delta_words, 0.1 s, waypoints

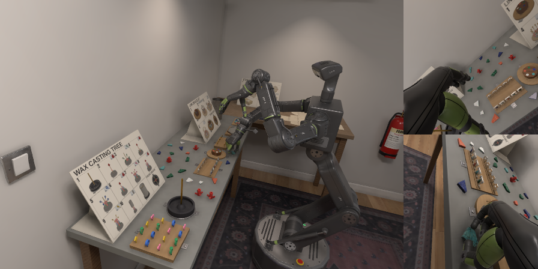R 249 729 1399, -1 100 0, -77 -1 -64, 12, tips 17 27 107, 17 65 108, 6 43 66, -10 40 59, -21 40 54. L 183 377 1148, -1 100 0, 90 1 -43, 96, tips 15 12 123, 21 -106 124, 4 -106 125, -13 -107 122, -28 -104 102. Base. Camera 736, 3 40 92, 100 -7 0

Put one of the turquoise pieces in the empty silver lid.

R right 2 up 45 away 25 tipaway 0 close 12t501508497i502492497m500501497r499501497l500501497 L right 0 tipaway 0
